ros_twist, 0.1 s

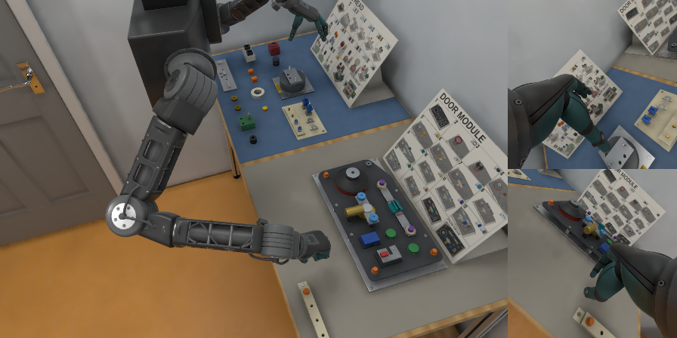R 290 -514 85, 1 0 -100, 93 37 1, 13, tips 15 28 124, 15 67 125, 6 43 74, -10 40 66. L 417 252 254, 0 -1 -100, -98 20 -1, 96, tips 15 12 123, 21 -106 124, 4 -106 125, -13 -107 122. Base. Camera 161 -1026 1097, 0 64 -77, 99 -10 -8

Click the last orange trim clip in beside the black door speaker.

right_twist: {linear: {x: -0.064, y: -0.178, z: -0.082}, angular: {x: 0.02, y: 0.03, z: -0.10}}
right_gripper: {position: 0.013}
right_thumb: {thumb_x: 0.000, thumb_y: 0.000, thumb_z: 0.000}
right_index: {index_x: 0.000, index_y: 0.000, index_z: 0.000}
right_middle: {middle_x: 0.000, middle_y: 0.000, middle_z: 0.000}
right_ring: {ring_x: 0.000, ring_y: 0.000, ring_z: 0.000}
left_twist: {linear: {x: 0.000, y: 0.000, z: 0.000}, angular: {x: 0.00, y: 0.00, z: 0.00}}
left_gripper: {position: 0.096}
left_thumb: {thumb_x: 0.000, thumb_y: 0.000, thumb_z: 0.000}
left_index: {index_x: 0.000, index_y: 0.000, index_z: 0.000}
left_middle: {middle_x: 0.000, middle_y: 0.000, middle_z: 0.000}
left_ring: {ring_x: 0.000, ring_y: 0.000, ring_z: 0.000}
cmd_vel: {linear: {x: 0.000, y: 0.000}, angular: {z: 0.00}}
